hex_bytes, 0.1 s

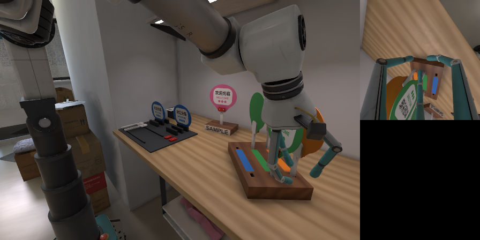R 255 235 320, 38 91 14, -78 23 58, 43, tips 0 -28 200, 25 14 200, -24 14 200. Base. Camera 1209, -1 31 95, 100 4 0

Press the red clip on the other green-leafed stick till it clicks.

7D67C57F36DB7DD910C05800800800800800800800800800800800800
